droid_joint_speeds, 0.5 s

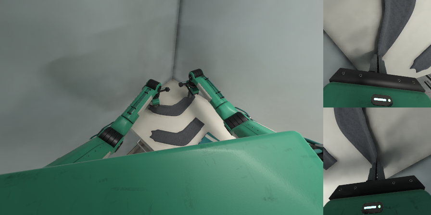R joints 34 23 -30 68 34 -91 94, 653 -308 868, -1 0 -100, 98 21 -1, 3. L joints 35 -6 -42 63 19 -92 131, 603 -37 868, 0 -1 -100, -100 -3 0, 3. Torso joints 833. Base. Camera 124 -12 1610, 52 -8 -85, -14 -99 0

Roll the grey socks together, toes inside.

[-0.03, 0.16, 0.12, 0.55, 0.12, -0.44, 0.16, 0.95, 0.01, 0.03, 0.01, 0.53, 0.07, -0.50, 0.15, 0.95, 0.000, 0.000, 0.000, 0.000]
